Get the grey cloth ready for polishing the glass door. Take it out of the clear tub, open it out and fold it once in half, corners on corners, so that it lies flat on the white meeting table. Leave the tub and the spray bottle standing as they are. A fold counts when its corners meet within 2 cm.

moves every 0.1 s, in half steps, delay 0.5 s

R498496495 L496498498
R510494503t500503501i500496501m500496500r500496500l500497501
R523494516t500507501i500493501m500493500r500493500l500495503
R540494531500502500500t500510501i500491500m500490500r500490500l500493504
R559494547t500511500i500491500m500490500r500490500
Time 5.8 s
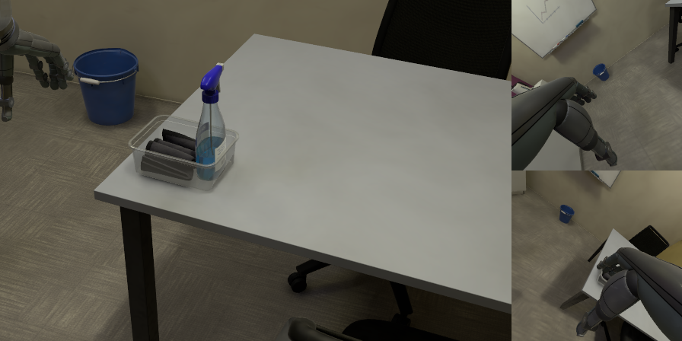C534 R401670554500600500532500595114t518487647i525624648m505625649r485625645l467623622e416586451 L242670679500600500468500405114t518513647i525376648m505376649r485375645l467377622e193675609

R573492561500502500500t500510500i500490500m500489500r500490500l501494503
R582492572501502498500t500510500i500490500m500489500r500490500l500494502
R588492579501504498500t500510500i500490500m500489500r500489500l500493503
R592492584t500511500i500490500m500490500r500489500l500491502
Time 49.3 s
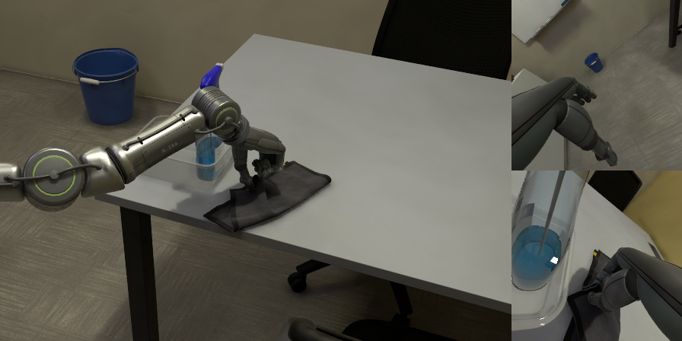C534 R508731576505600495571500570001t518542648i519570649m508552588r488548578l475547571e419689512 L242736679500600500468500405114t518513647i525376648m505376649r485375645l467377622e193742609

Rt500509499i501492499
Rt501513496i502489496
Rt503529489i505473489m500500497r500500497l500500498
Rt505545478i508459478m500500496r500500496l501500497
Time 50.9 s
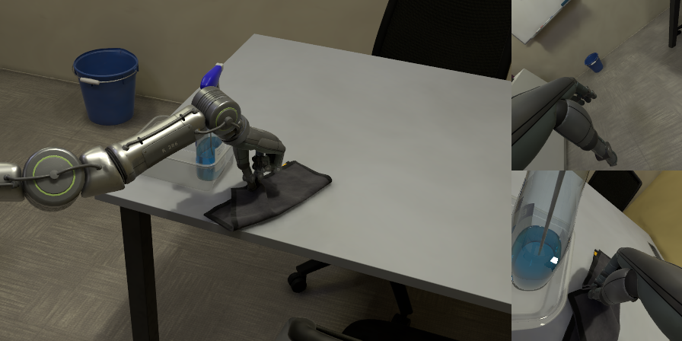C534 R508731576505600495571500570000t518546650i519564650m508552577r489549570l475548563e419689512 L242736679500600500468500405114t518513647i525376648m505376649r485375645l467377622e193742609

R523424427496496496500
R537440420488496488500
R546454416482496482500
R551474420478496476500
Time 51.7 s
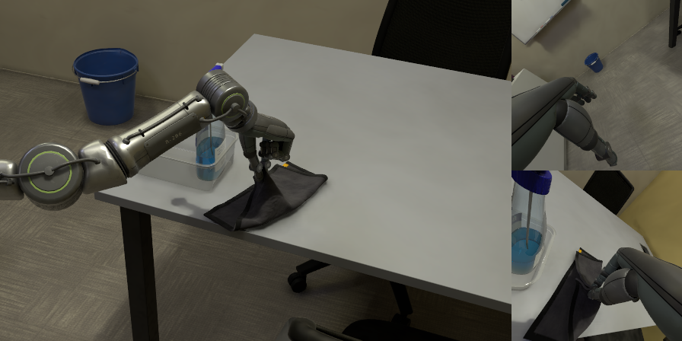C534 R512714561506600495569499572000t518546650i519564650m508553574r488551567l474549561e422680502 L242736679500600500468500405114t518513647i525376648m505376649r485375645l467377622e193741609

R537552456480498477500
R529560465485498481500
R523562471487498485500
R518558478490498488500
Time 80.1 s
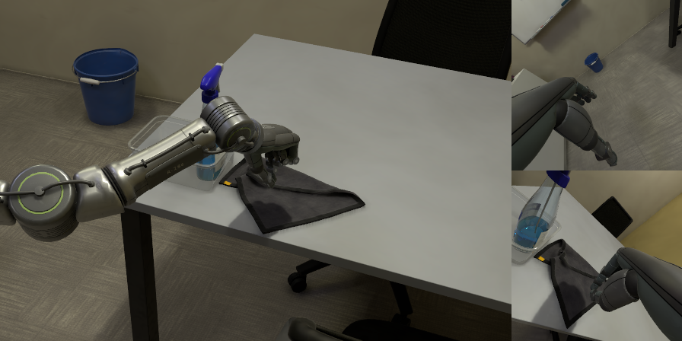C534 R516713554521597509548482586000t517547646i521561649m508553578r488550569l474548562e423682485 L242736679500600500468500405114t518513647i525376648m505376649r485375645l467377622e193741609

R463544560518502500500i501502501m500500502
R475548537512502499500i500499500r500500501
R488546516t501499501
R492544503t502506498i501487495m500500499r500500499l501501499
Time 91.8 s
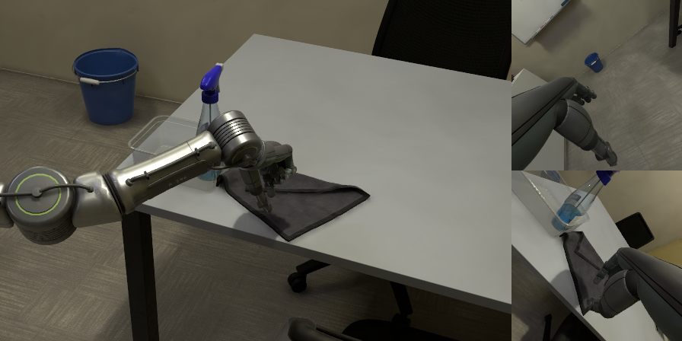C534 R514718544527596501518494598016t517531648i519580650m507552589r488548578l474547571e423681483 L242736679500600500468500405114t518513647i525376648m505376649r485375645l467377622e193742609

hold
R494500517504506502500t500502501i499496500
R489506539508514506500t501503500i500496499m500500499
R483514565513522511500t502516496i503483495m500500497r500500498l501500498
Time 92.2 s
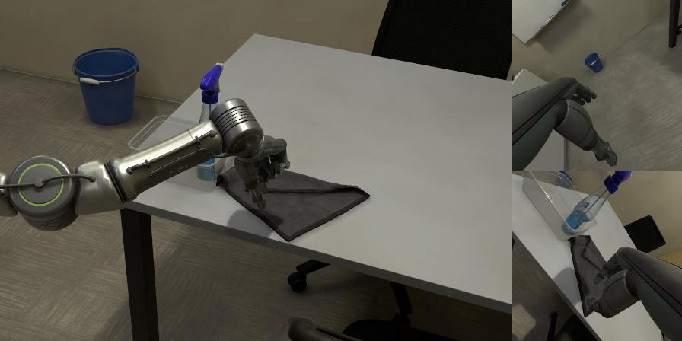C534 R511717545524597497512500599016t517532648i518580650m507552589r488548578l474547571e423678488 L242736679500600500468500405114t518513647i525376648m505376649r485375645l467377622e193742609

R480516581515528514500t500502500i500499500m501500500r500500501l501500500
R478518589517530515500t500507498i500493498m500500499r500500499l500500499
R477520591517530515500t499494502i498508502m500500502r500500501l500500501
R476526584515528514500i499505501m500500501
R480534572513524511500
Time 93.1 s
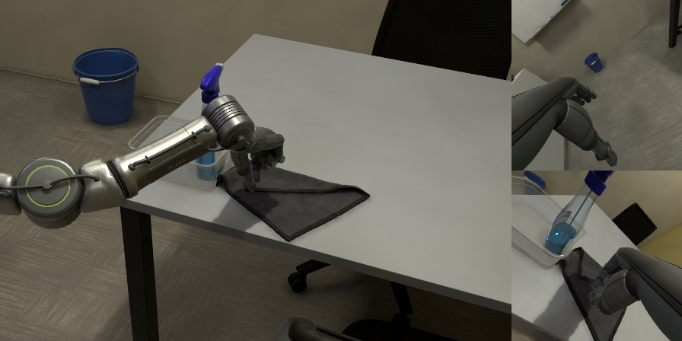C534 R507722565512599505536491593005t518539647i519573648m507552588r488548578l475546570e422684496 L242736679500600500468500405114t518513647i525376648m505376649r485375645l467377622e193742609

R495522502
hold
hold
hold
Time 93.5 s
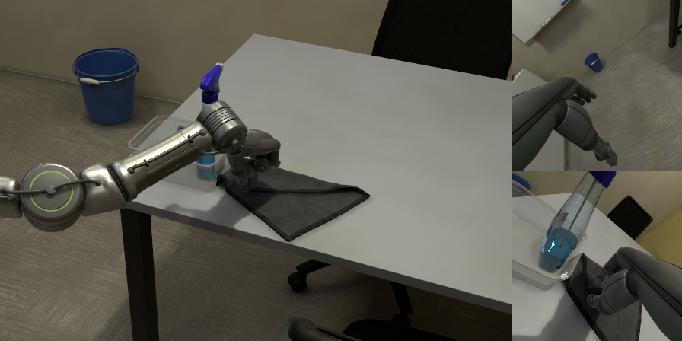C534 R505729574508599509544488589010t518536648i518576649m508552588r488548578l475546571e421690501 L242736679500600500468500405114t518513647i525376648m505376649r485375645l467377622e193742609

Rt501499500
Ri500499500
R499500493501496498500
R500500487499494497500
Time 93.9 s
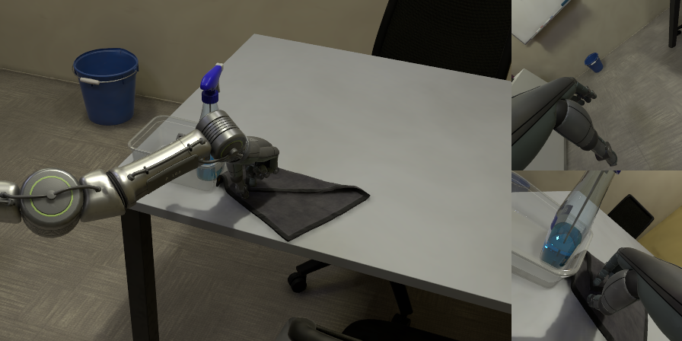C534 R504733575509599509544488589010t517536648i518576649m508552588r488548578l475546571e420693501 L242736679500600500468500405114t518513647i525376648m505376649r485375645l467377622e193741609

R504502475498490495500
R508502466497486492500
R511502456496482489500t500498501
R511502452495480488500t500497501
R512502448495480488500t499496501
R512504448495478487500t499495501
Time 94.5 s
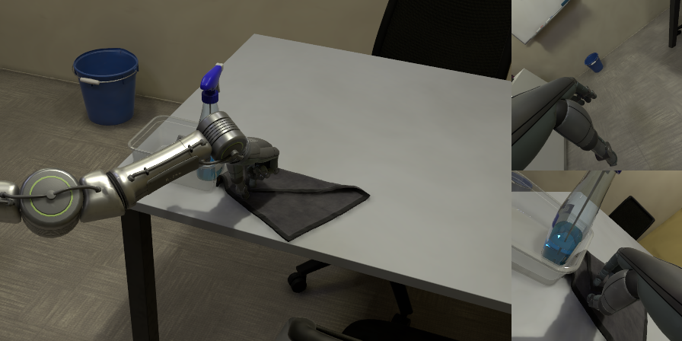C534 R505733574510599509542488590009t518537648i518575649m508552588r488548578l475546571e420692500 L242736679500600500468500405114t518513647i525376648m505376649r485375645l467377622e193742609

R512504448497480487500
R512504450497480487500t499494501i499500500
R510504453498482490500
R510504458498484490500t499494501
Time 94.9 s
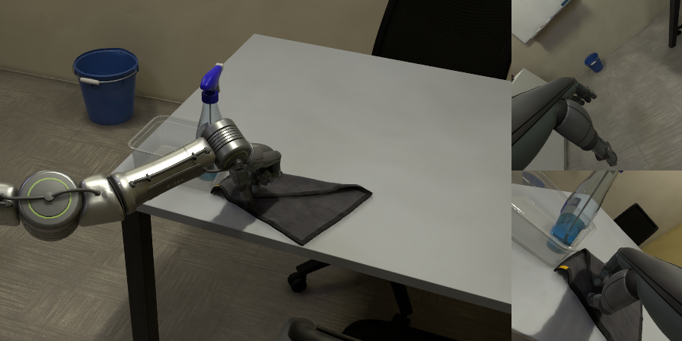C534 R507733567515599508532488594007t519538648i518575649m508552588r488548578l475546571e421691497 L242736679500600500468500405114t518513647i525376648m505376649r485375645l467377622e193742609

R505504467499488493500t500494501
R504504475499490493500t500494501
hold
hold
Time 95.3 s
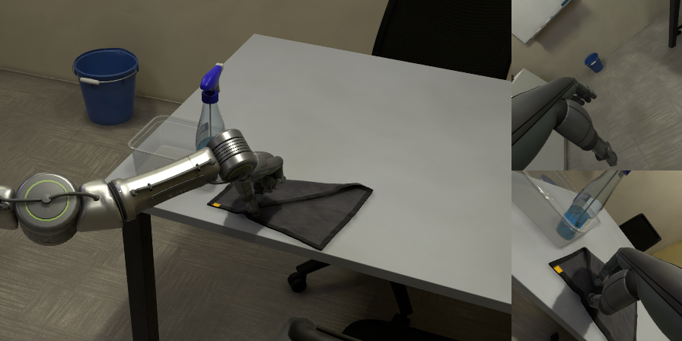C534 R510733559521597508519488597008t518538648i518576649m508552588r488548578l475546571e422690492 L242736679500600500468500405114t518513647i525376648m505376649r485375645l467377622e193741609

hold
hold
R497502496t501490501i499504500
R498502499497500501500t501485501i499509500
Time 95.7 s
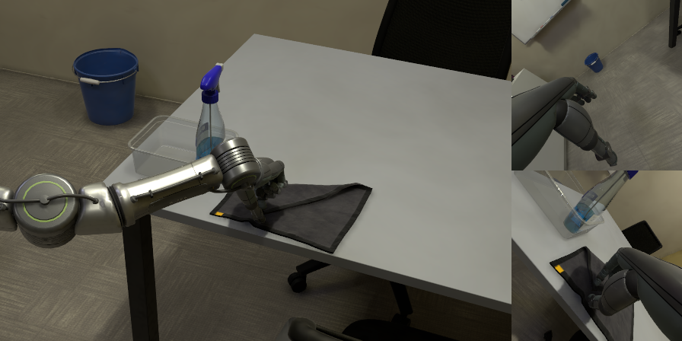C534 R511733553526596509510488599010t517536648i518576649m508552588r488548578l475546571e422689490 L242736679500600500468500405114t518513647i525376648m505376649r485375645l467377622e193742609

R498502504496500500500t502481501i500514500
R496502507496500500500t502479500i500516499
R496502507496500498500t503478500i500511500
R496502504496500498500t503478498i500508500
R496502504496498498500t504479498i500507500
R497502505t504481497i500509500
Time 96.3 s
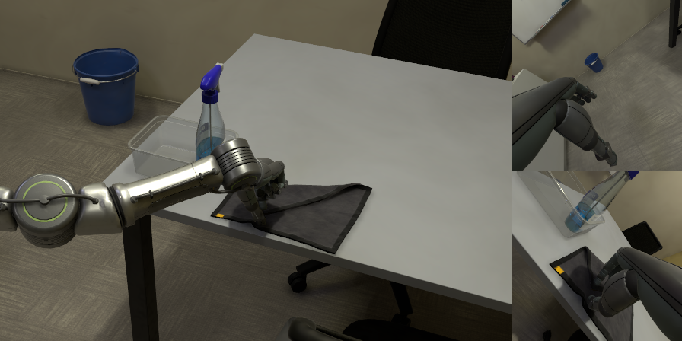C534 R512733553526596508510489599019t516529648i517581649m508552588r488548578l475546571e422688491 L242736679500600500468500405114t518513647i525376648m505376649r485375645l467377622e193741609

R496502507499498497500t503484498i500512500
R496500507499498497500t503486498i501515500
R495498506499498497500t502488499i501516499
R497498505499498497500t502489499i501517498
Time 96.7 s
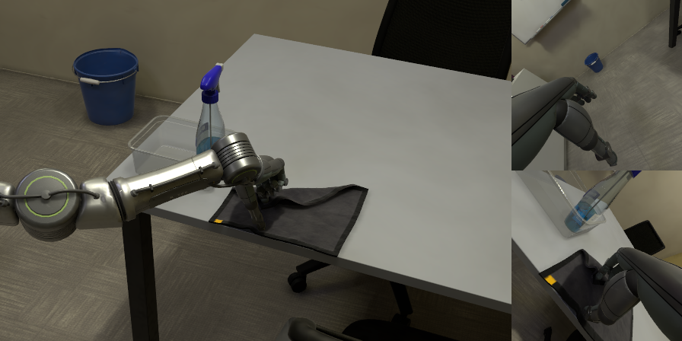C534 R512733555526596505510492599049t517506647i518596649m508552588r488548578l475546571e422688493 L242736679500600500468500405114t518513647i525376648m505376649r485375645l467377622e193742609

R497498505t501493499i501515496
R496498507499500497500t500494498i501512496
R496498507499500497500t499499499i500501500
R496500507499498497500t497506502i499496502
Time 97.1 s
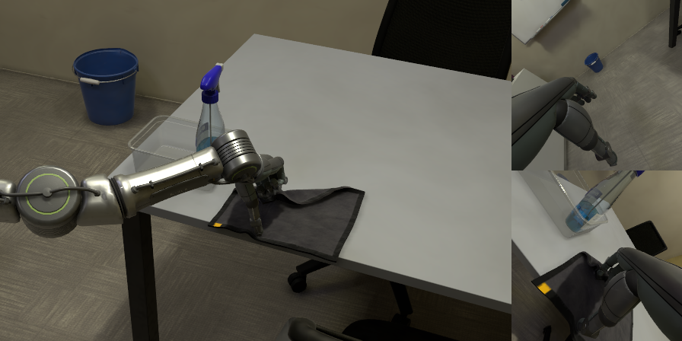C534 R512733556527596504509493599073t519490645i518609649m508552588r488548578l475546571e422688495 L242736679500600500468500405114t518513647i525376648m505376649r485375645l467377622e193742609

R496500507499498497500t497510504i499494503
R496502507499498497500t498510504
R496504507499498497500t499510503
R496504507499498497500t501509503
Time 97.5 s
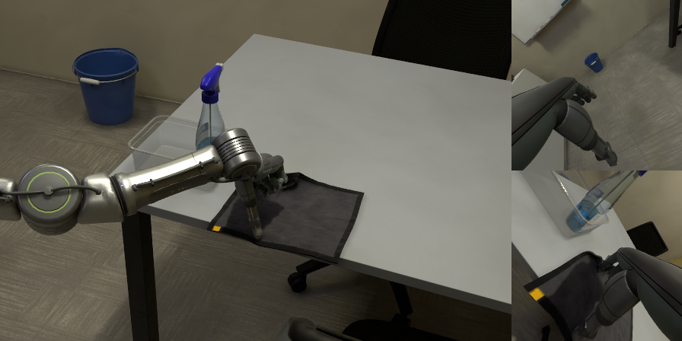C534 R512734557528596504508494599095t521478644i519629646m508552588r488548578l475546571e422688496 L242736679500600500468500405114t518513647i525376648m505376649r485375645l467377622e193741609

R496502507
R495502506501498498500t503506502
R494502508501498498500
R496502509t504506502
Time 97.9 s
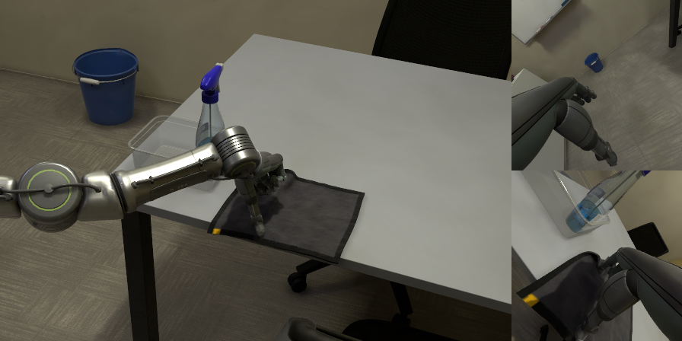C534 R512734559530595503507495600088t517482645i518625647m508552588r488548578l475546571e422687498 L242736679500600500468500405114t518513647i525376648m505376649r485375645l467377622e193741609

R496502509502500496500i500499500
R496502509502498496500t505505502
R495502506
R495502506501498498500
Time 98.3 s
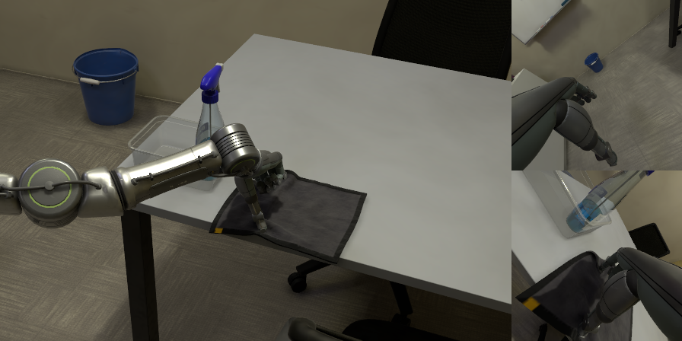C534 R512734560531595502506496600083t515487647i518624647m508552588r488548578l475546571e421687500 L242736679500600500468500405114t518513647i525376648m505376649r485375645l467377622e193742609

R495502506t504504501i500499500
R496502509501498498500i500497501
R496502509t504504501i500496501
R496504509i500495501
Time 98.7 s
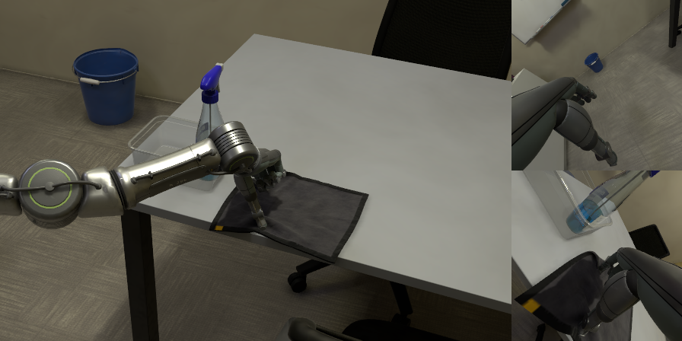C534 R512734562533595502505497600082t516488647i518623647m508552588r488548578l475546571e421688500 L242736679500600500468500405114t518513647i525376648m505376649r485375645l467377622e193742609

R494504508502498496500t503503501i500495501
R495504506i501495502
R495504506t503502501i501495502
Ri501495502
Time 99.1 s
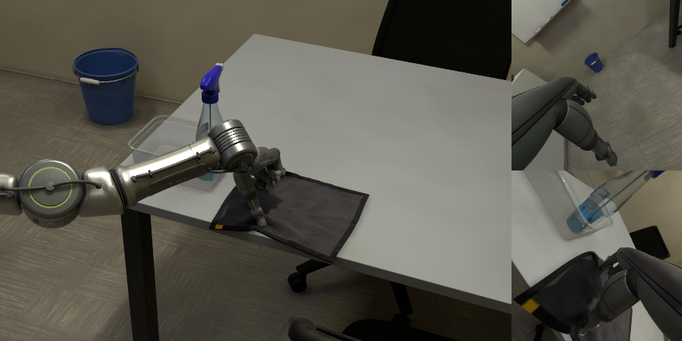C534 R512734563534594501504497600081t518488647i518622648m508552588r488548578l475546571e421688501 L242736679500600500468500405114t518513647i525376648m505376649r485375645l467377622e193741609

Rt502503501
hold
R496504500i501500500
Rt501503500i501501499
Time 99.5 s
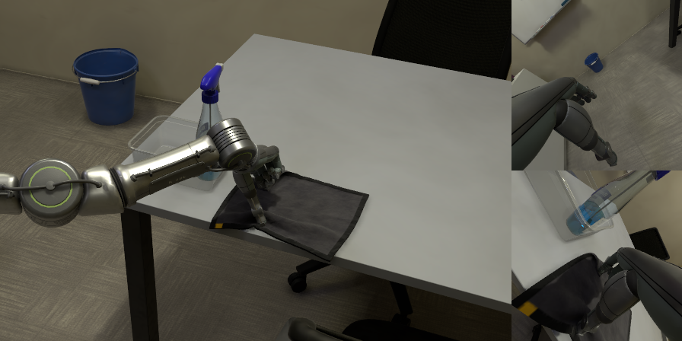C534 R512734564535594502503497600078t519488647i518616649m508552588r488548578l475546571e421688501 L242736679500600500468500405114t518513647i525376648m505376649r485375645l467377622e193741609

Ri501503499
hold
Ri501503500
hold
Rt501503501
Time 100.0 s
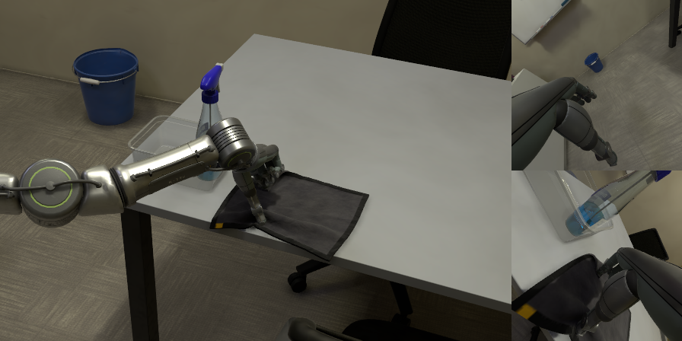C534 R512734565535593502503497600077t519488647i518613651m508552588r488548578l475546571e421688502 L242736679500600500468500405114t518513647i525376648m505376649r485375645l467377622e193741609

Ri501500500
hold
hold
Ri508517495
Ri509514496
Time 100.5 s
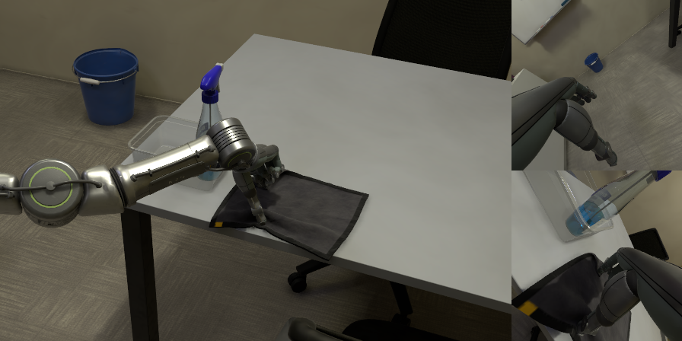C534 R512734565535593502503497600078t518488647i518616650m508552588r488548578l475546571e421689502 L242736679500600500468500405114t518513647i525376648m505376649r485375645l467377622e193741609

Ri508509497
Ri504507497
Ri503510495
Ri502510495
Ri501509495
Ri501510494
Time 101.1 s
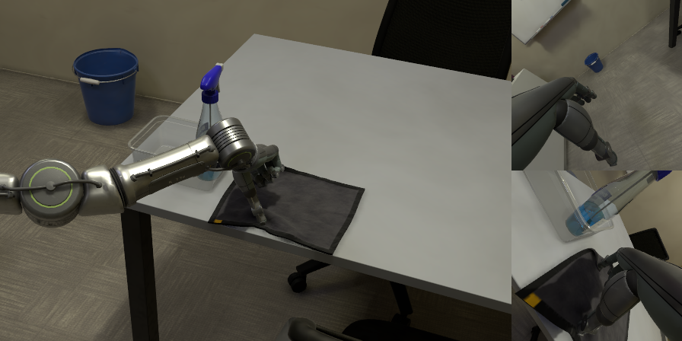C534 R512734565535594502503497600085t518488647i526630646m508552588r488548578l475546571e421689502 L242736679500600500468500405114t518513647i525376648m505376649r485375645l467377622e193741609

Ri501510493
R496502498i501509493
Ri501510492
Ri501512490
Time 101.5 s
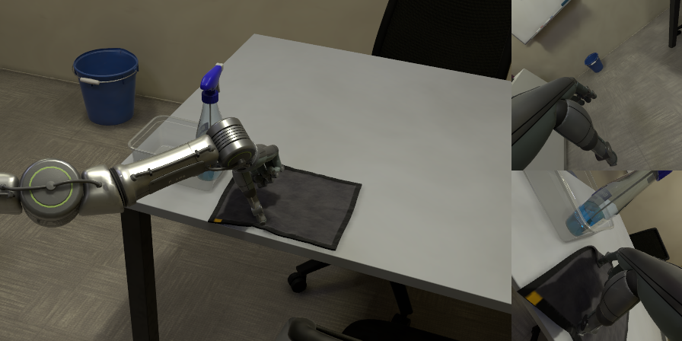C534 R512734565535594502503497600090t518488647i529640641m508552588r488548578l475546571e421688502 L242736679500600500468500405114t518513647i525376648m505376649r485375645l467377622e193741609

Ri501512490
Ri501510490
Ri501508491
hold
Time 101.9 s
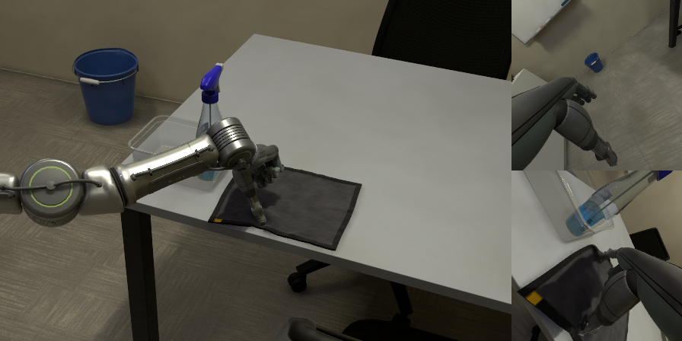C534 R512734565535594501503497600097t518488647i530654631m508552588r488548578l475546571e421688502 L242736679500600500468500405114t518513647i525376648m505376649r485375645l467377622e193741609

hold
hold
hold
R496498500499498497500
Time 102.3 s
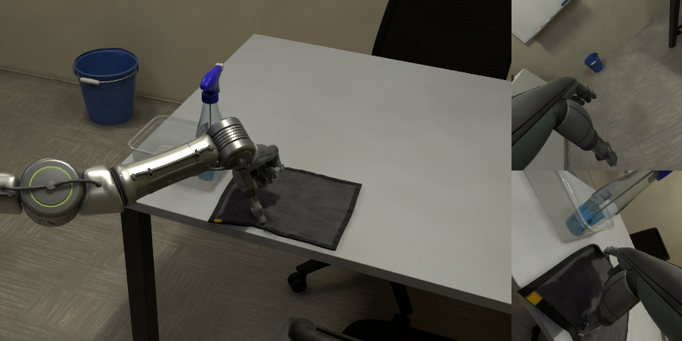C534 R512734565535594501503497600103t518488647i531667620m508552588r488548578l475546571e421688502 L242736679500600500468500405114t518513647i525376648m505376649r485375645l467377622e193741609

R496496504494498495500
R492494516492500494500
R488490530494502495500
R485486544496506494500t501502500
R483484552497506492500
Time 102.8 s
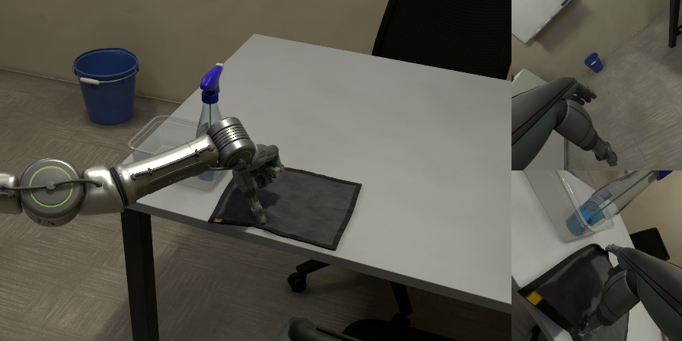C534 R512734565535594501503498600105t518488647i532671615m508552588r488548578l475546571e421688502 L242736679500600500468500405114t518513647i525376648m505376649r485375645l467377622e193741609

R485484553499506493500
R488482547501504494500
R491486531
hold
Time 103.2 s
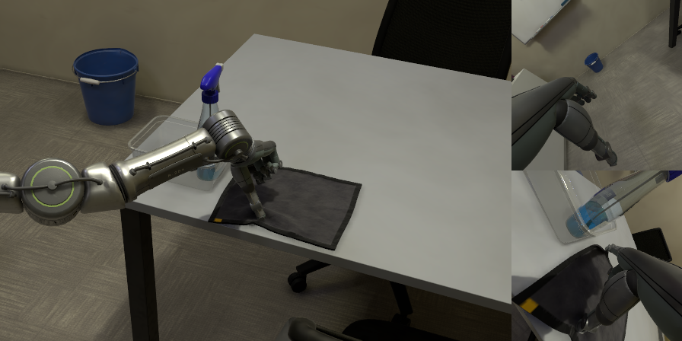C534 R511733570539592496504502600102t519491647i532671615m508552588r488548578l475546571e420690505 L242736679500600500468500405114t518513647i525376648m505376649r485375645l467377622e193741609

hold
hold
hold
R497486487501508503500t500501501i498494507
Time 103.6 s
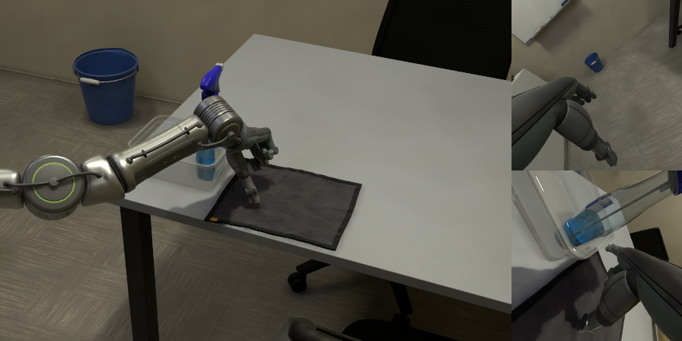C534 R509731579542591495507503600101t520492647i532671615m508552588r488548578l475546571e419690510 L242736679500600500468500405114t518513647i525376648m505376649r485375645l467377622e193741609

R499474475504516506500t498508501i487452532
R502458456504528509500t498512500i486439532
R504452446508534511500t499512500i491448520
R504458446513538511500t500510500i498473505
R505470453517538511500t500510500i500487501
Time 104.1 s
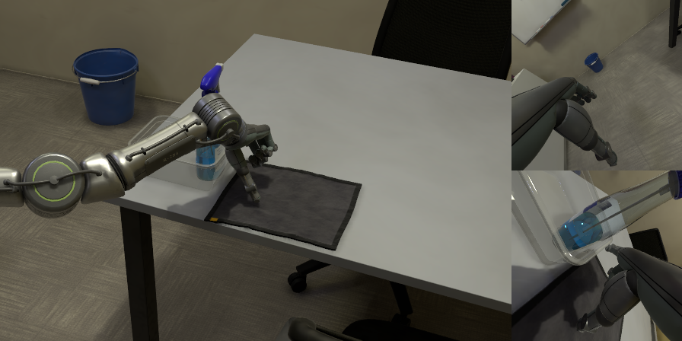C534 R509731579541591495508502600101t520492647i531669617m508552588r488548578l475546571e419690510 L242736679500600500468500405114t518513647i525376648m505376649r485375645l467377622e193741609

R503482462521538508500t500511500i500489500
R503488466524538505500t500511500i500490500
R503492466525538504500t500511500i500490500
R503492466525538504500t500510500i500490500
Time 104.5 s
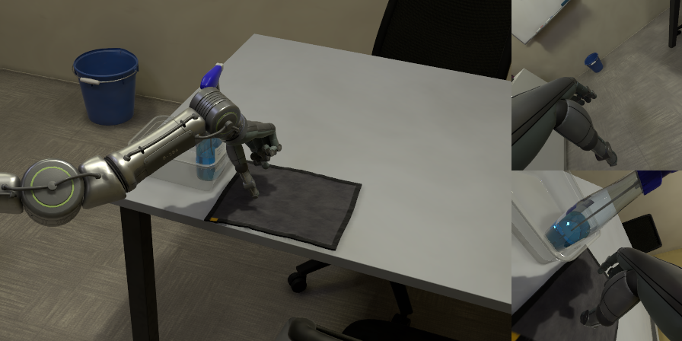C534 R510724572536593492524500597058t518505648i518608649m508552588r488548578l475546571e420690504 L242736679500600500468500405114t518513647i525376648m505376649r485375645l467377622e193741609

R503492466524538505500t500509500i500489500
R503494466526538506500t500509500i500489500
R503494466527538504500t500508500i500494500
R505494467525538504500t500503500i500495500
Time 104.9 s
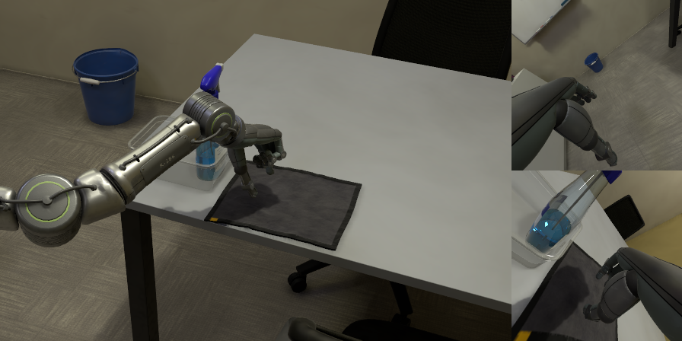C534 R511722565530595496546489588037t518518648i518594649m508552588r488548578l475546571e422690492 L242736679500600500468500405114t518513647i525376648m505376649r485375645l467377622e193741609

R507494468525538504500t500503500
R510494467524538505500t500506499i501490498m500500499r500500499l500500499
R514496467525536508500t500502500i500499500m499500500r499500500l501500500
R519496467525536508500l500500501
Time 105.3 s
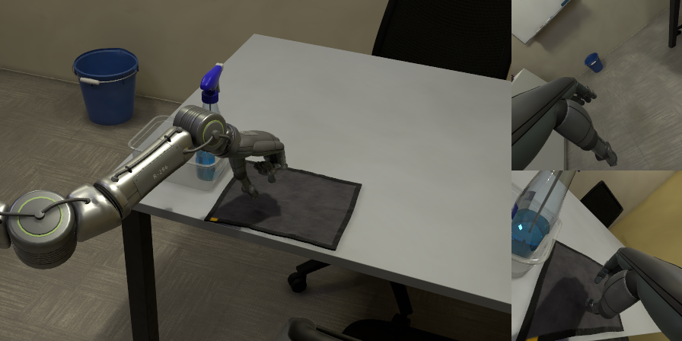C534 R512721560527596504566478572019t518529648i518581650m508552588r488548578l475546571e422691480 L242736679500600500468500405114t518513647i525376648m505376649r485375645l467377622e193741609

R525498468527536509500m500500501r500500501l500500501
R529500468524536510500
R533500470526536511500
R532502471525536512500
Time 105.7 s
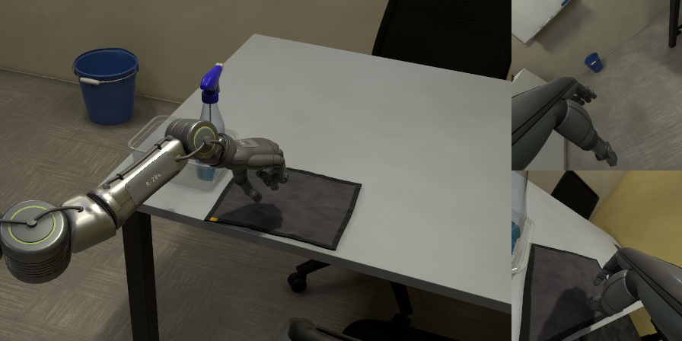C534 R514721554526596513581471551009t518535648i519574649m508552588r488548578l475546570e421690471 L242736679500600500468500405114t518513647i525376648m505376649r485375645l467377622e193741609

R533502470525538512500
R533502470525538512500
R533502470526538511500
R533502470526536511500
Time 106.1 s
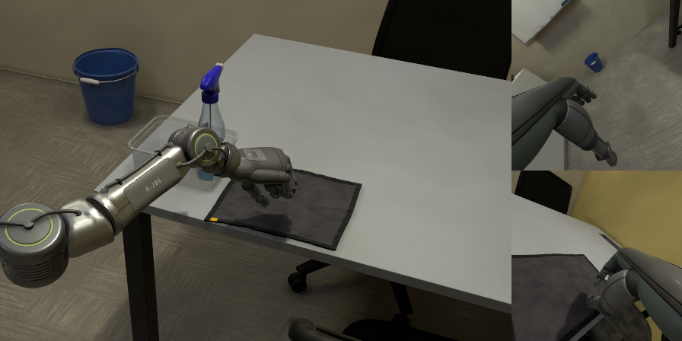C534 R518721549525594522591470527012t518534648i518577650m508552589r488548579l475546571e421689468 L242736679500600500468500405114t518513647i525376648m505376649r485375645l467377622e193741609

R532502471526536511500
R533502470525536512500
R532502471523536512500
R532502471523536512500
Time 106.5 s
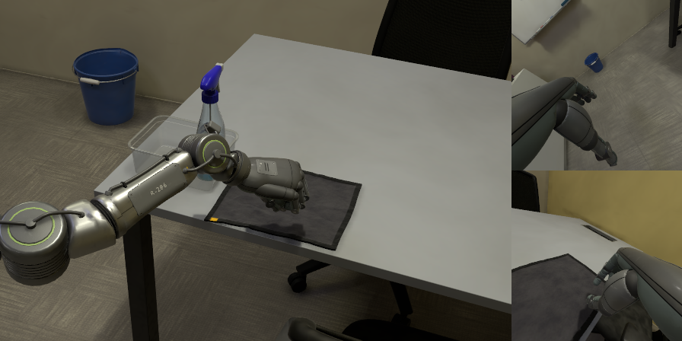C534 R525722545523592532597475501012t518534648i518577650m508552589r488548579l475546571e421690470 L242736679500600500468500405114t518513647i525376648m505376649r485375645l467377622e193741609

R532502471524536510500
R529500472524534510500
R523500476519528507500
R518500482513522506500
